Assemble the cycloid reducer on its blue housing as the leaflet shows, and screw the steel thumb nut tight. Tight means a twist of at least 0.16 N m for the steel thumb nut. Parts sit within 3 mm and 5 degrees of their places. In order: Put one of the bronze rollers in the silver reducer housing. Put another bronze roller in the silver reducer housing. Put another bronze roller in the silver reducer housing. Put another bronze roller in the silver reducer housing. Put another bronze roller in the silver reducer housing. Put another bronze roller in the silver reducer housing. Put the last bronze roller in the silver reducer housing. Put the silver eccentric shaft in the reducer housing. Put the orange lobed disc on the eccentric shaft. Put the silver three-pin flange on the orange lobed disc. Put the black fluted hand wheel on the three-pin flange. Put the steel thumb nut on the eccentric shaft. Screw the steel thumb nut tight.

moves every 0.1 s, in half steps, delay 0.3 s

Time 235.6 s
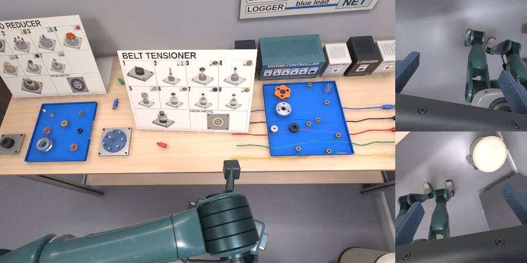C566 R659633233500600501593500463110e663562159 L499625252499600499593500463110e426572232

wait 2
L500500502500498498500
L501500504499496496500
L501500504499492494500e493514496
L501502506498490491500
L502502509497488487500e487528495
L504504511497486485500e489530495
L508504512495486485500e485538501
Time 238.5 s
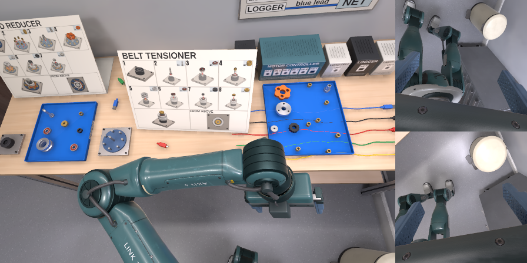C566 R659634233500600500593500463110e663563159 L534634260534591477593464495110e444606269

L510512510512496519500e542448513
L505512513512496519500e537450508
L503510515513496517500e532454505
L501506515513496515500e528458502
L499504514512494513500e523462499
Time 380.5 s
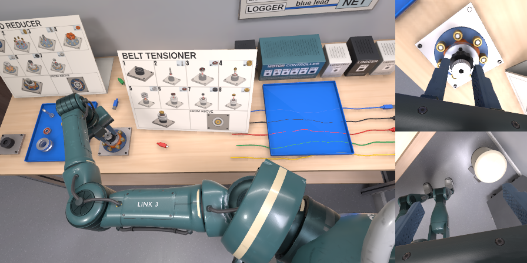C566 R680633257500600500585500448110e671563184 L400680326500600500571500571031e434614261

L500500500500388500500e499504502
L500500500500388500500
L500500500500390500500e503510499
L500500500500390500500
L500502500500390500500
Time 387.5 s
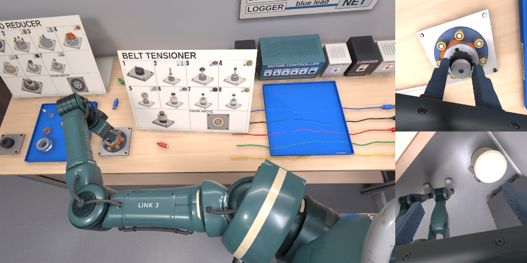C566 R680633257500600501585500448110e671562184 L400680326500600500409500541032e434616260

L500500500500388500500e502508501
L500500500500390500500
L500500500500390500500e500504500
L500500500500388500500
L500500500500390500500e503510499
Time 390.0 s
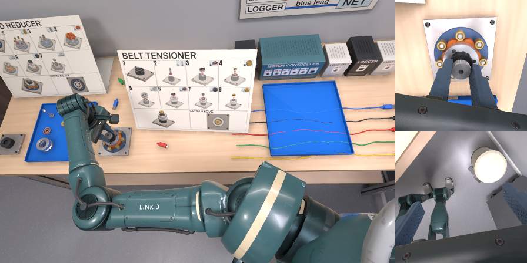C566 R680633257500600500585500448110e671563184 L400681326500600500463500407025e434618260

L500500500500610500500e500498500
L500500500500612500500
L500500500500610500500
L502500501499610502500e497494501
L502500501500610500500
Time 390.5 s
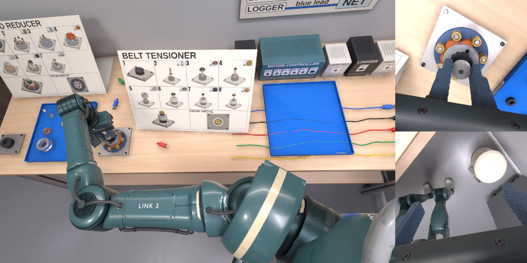C566 R680633257500600500585500448110e671563184 L400681326500600500401500485024e434617260

L502500501500612500500e499500502
L502500501500610500500
L502500501498612499500e501500503
L502500501498612499500
L502500501500612500500
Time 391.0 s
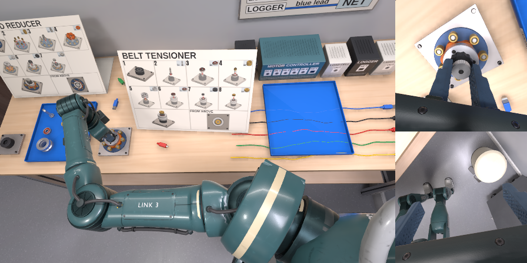C566 R679633257500600501585500448110e671563184 L400681326500600500437500578025e434615260

L502500501500612500500e498496499
L502500501498612499500
L502500501498602499500e501504503
L503500499498564499500
L503500499498524499500
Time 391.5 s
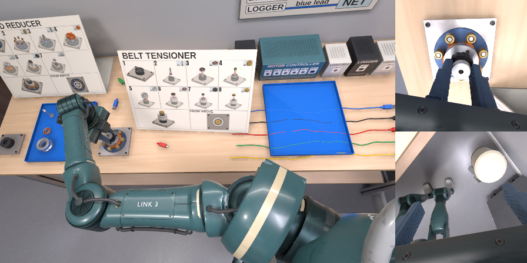C566 R680634257500600500585500448110e671563184 L400681326500600500536500593024e434614261

hold
hold
L503500499498500499510
L503500499498500499507
hold
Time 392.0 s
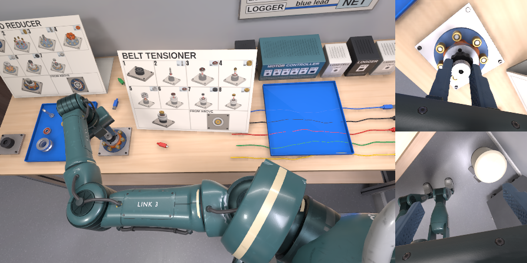C566 R679633257500600500585500448110e671562184 L400681327500600500576500565024e434614261

hold
L498500499500492500500
L498500499500456500500
L500500500500418500500
L499500502502402501500e501506496
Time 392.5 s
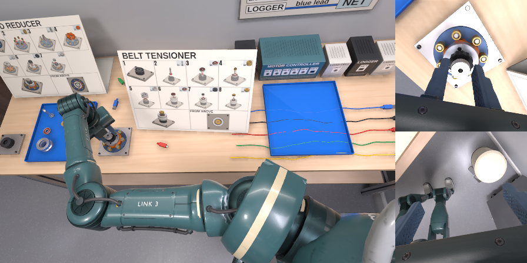C566 R680633257500600500585500448110e671562184 L400681326500600499575500566031e434614261

L499500502502400501500
L500500500500398500500
L500500500500398500500e500504500
L500500500500400500500
L500500500500400500500e500504500
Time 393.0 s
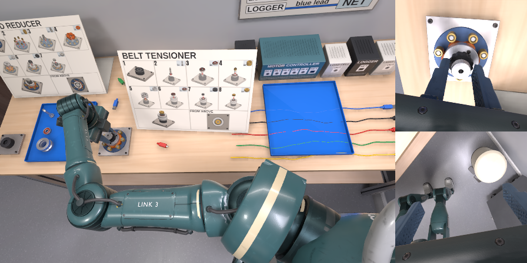C566 R680633257500600500585500448110e671562184 L400681327500600500507500600031e434615261

L500500500500398500500
L500500500500398500500e500506500
L500498500500400500500
L500500500500400500500e503510497
L500500500499398502500
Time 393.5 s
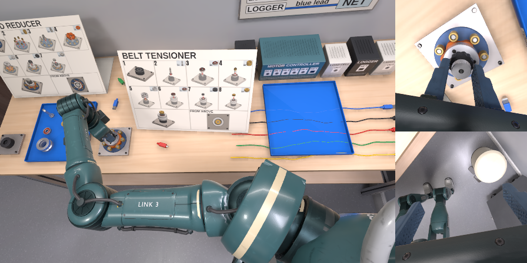C566 R680633257500600500585500448110e671563184 L400681326500600500423501563031e434615261

L500502500500400500500
L500500500502400501500e501508496
L500500500500398500500
L500500500500398500500
L501500498499398502500e501508496
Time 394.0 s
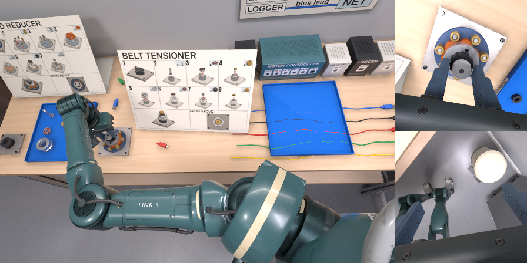C566 R680633257500600500585500448110e671562184 L400681326500600500403500474031e434616261

L500500500500398500500
L500500500500400500500
L500500500500400500500e502508501
L500500500500398500500
L500500500500398500500
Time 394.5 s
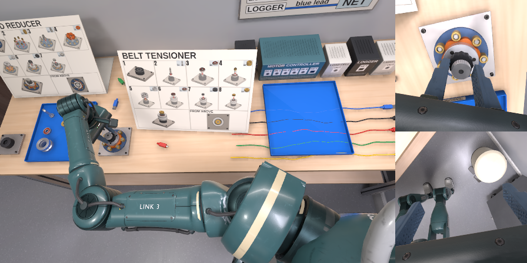C566 R680633257500600500585500448110e671563184 L400681326500600500466500406031e434618260

L500500500500406500500e502510501
L500500500500442500500
L500500500500478500500
hold
L500500500500502500468
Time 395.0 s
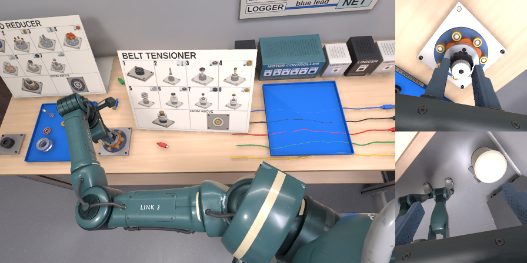C566 R680633257500600500585500448110e671563184 L400681327500600500552500414031e435620261

hold
L500500500500500500500
hold
L500500500500508500500
L500500500500546500500
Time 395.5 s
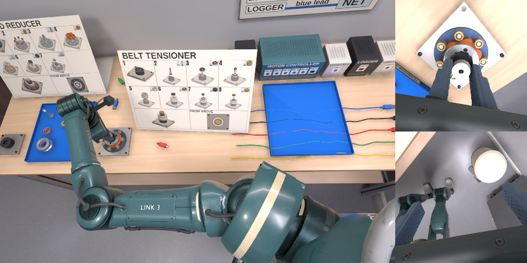C566 R680633257500600500585500448110e671563184 L400681327500600500555500417025e435620261

L500500500500588500500e498494499
L500500500500606500500
L500500500500608500500e497492501
L500500500500610500500
L500500500500610500500e501498498
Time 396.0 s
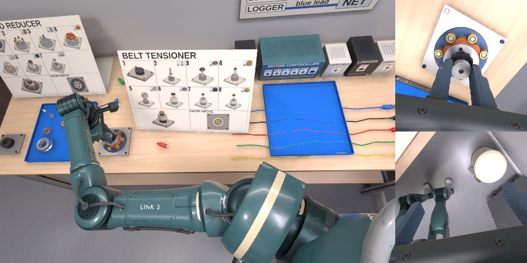C566 R680633257500600500585500448110e671563184 L400681326500600500513500401024e435619261

L500500500500612500500
L500500500500612500500
L500500500500612500500e498492499
L500500500500610500500
L500500500500612500500e499500502
